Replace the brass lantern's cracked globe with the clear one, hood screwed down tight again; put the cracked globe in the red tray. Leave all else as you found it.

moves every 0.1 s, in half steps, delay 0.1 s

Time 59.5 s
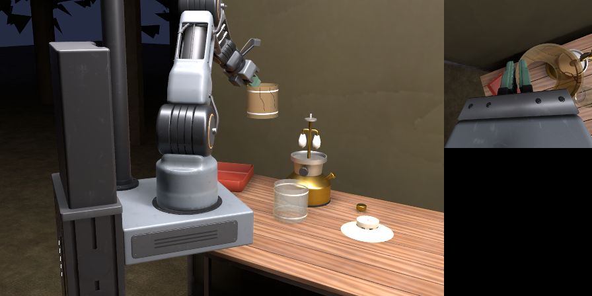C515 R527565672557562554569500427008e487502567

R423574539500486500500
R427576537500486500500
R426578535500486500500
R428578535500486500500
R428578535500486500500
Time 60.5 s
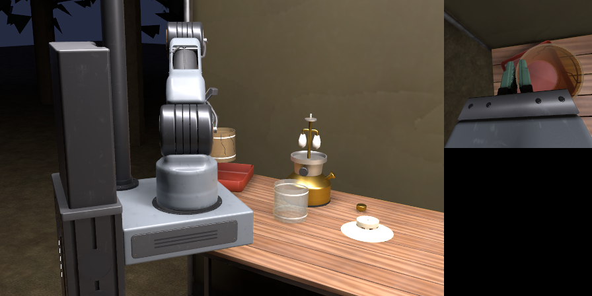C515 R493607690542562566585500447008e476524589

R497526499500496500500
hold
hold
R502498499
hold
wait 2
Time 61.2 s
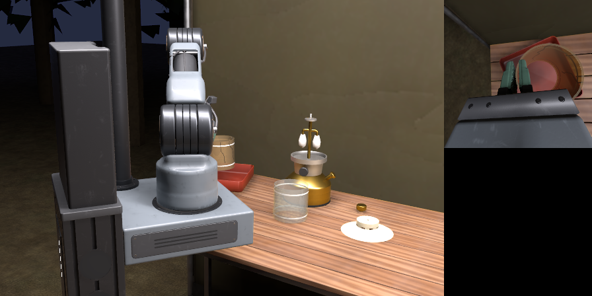C515 R492612690540562567586500449008e476528592

R502498499
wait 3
R500520500
R500542500
R502558499
R501554497
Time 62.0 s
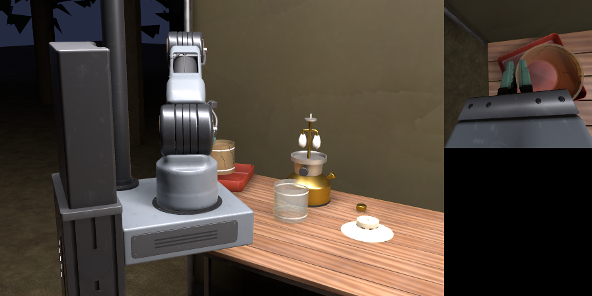C515 R492619690540562567586500449008e476532594

R501542497
R499526498
R500512500
hold
hold
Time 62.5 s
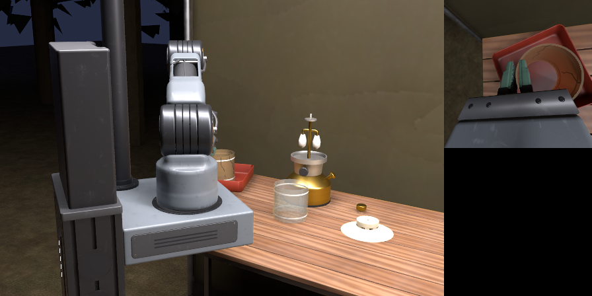C515 R492625690540562567586500449008e476536596

R499502498500500500512
R501500497
hold
hold
R500500500
hold
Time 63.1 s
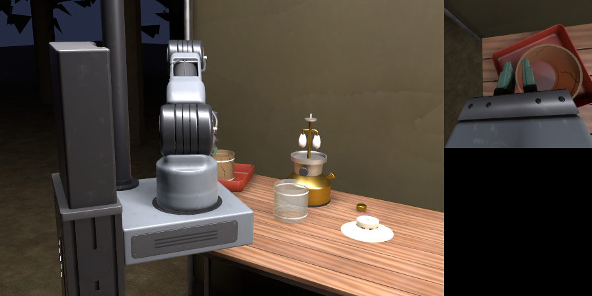C515 R493625690540562567586500449020e476536596

hold
hold
R500480500
R502458499498502501500
R506432490498506501500
R516422477498508501500
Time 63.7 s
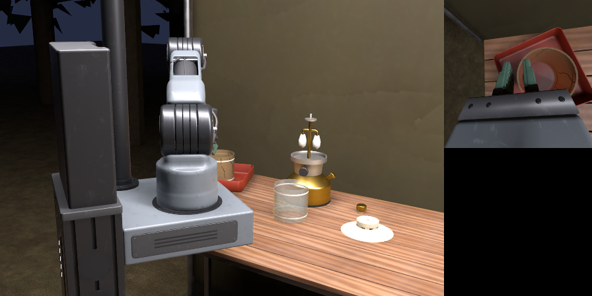C515 R493619690541563567585500448020e476530593

R537432451497510504500
R554454428495514504500
R563472414495516504500
R564480412495516504500
R566486411495516504500
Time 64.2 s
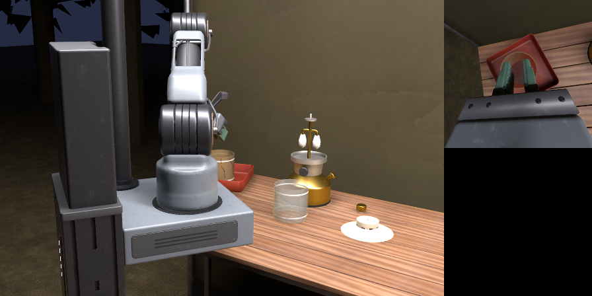C515 R504606674546565560579501439020e481514581

R568490410495516504500
R567496408495516503500
R565498409496516502500
R565502409497516504500
R567504408495516504500
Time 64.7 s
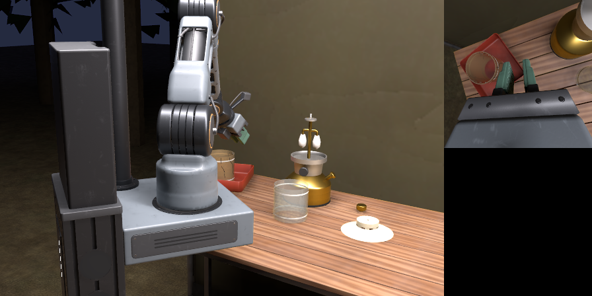C515 R521604650551569551570501428020e488505570

R567504408495516504500
R565504409495516504500
R565504409495516504500
R565506409495516503500
R560518413495516503500
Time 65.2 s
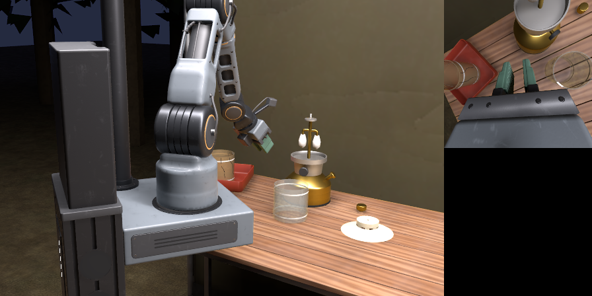C515 R537605629554572542560501420020e494500562

R554534423495516504500
R537550447497514504500
R520556473496512502500
R506540490
R501518497
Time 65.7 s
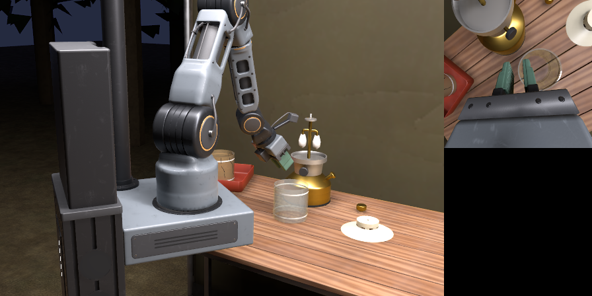C515 R549614612557575533550500413020e501502562

hold
hold
hold
R500500500
hold
hold
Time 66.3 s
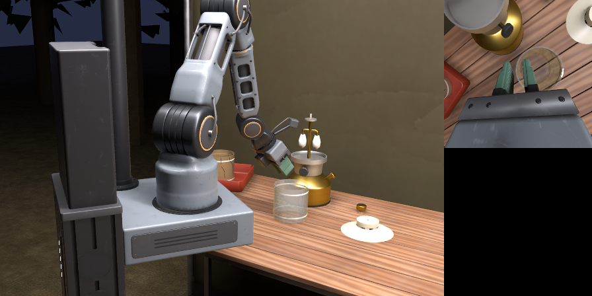C515 R549617612557575532549500413020e502503564

hold
R498510505
R496520511
R498530510
R499536503
R500534500
R500530500500500500495
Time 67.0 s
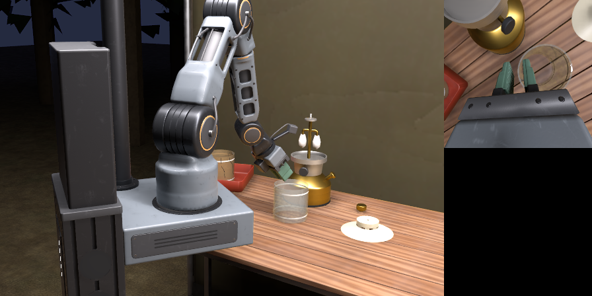C515 R548622613557576532549500413020e504507569

R500518500
R499510498
R499502498500500500495
hold
R500500500500500500497
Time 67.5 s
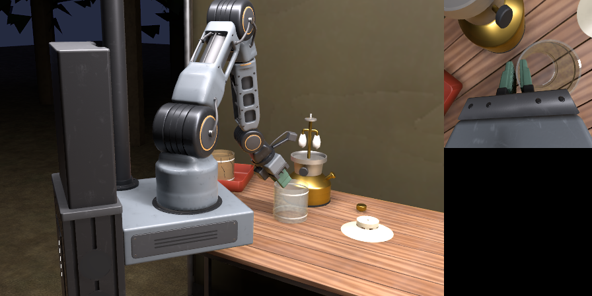C515 R548627613557575532549500413010e506510572

hold
hold
R500500500500500500497
R500496500
R500480500
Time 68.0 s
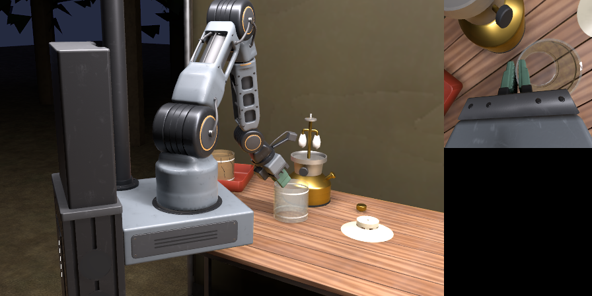C515 R548627614557575532549500413007e506510572

R500458500
R500430500
R501410502
R502396504500502500500
R502392504
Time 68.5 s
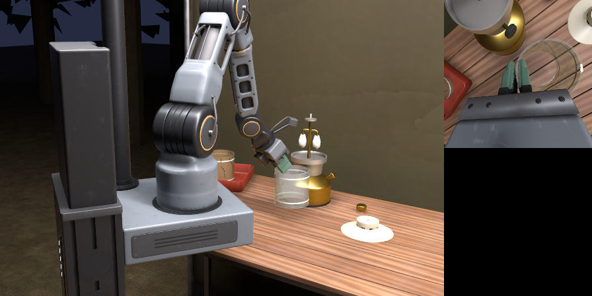C515 R548611613557575532549500413006e498499558

R503390505
R503392505
R505390506500500500500
R506390508
R506392513
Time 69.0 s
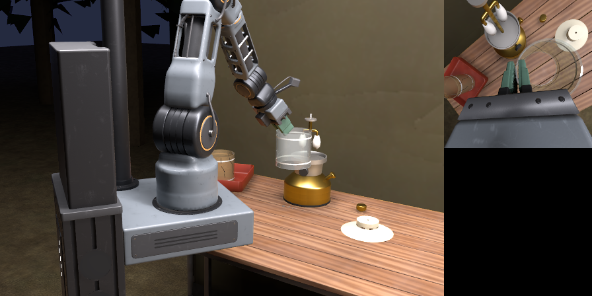C515 R549582614558575531548500412006e489491540

R509396518
R515400531
R523408544
R533426564
R540442578
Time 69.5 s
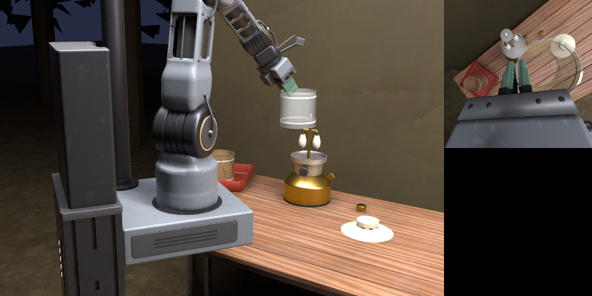C515 R553556622557576531548500412006e488491538

R544452588
R545462589
R545480589
R542504582
R528532553502502499500
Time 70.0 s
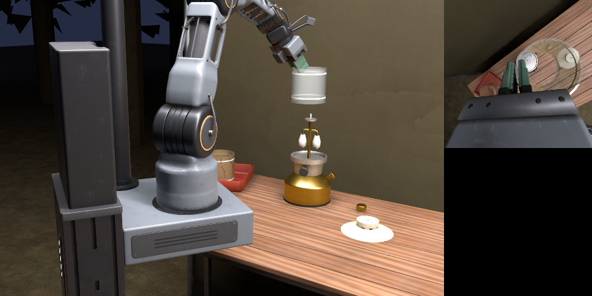C515 R563546642557576531548500412006e496497554

R513548523
R502536504
R500518500
hold
hold
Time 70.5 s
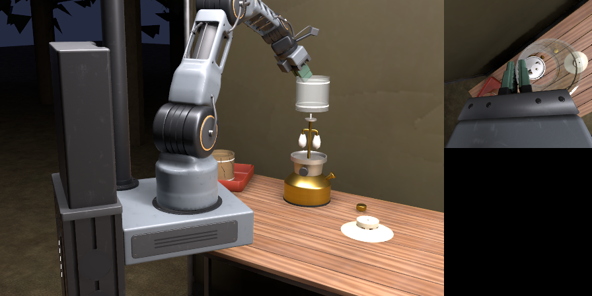C515 R566554650558576531547500412006e500501561

hold
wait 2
R500518500
R500536500
R500558500501500502500
R500572500
